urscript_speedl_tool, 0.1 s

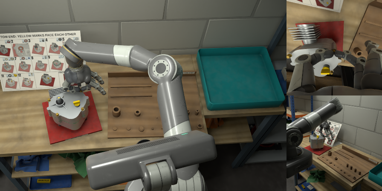R -232 1280 851, 0 100 0, 98 0 22, 1, tips 0 -14 157, 30 100 174, 0 10 159, -30 100 174. Base. Camera 1441, 4 84 54, 100 -4 0

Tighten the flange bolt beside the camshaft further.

speedl(in_tool([0.000, 0.000, 0.000, 0.00, 0.00, 0.00]), a=5)
rq_move(255)
set_thumb([0.000, 0.011, -0.009])
set_index([0.000, -0.019, 0.007])
set_middle([0.000, -0.023, -0.015])
set_ring([0.000, -0.019, 0.007])
set_base([0.000, 0.000, 0.00])
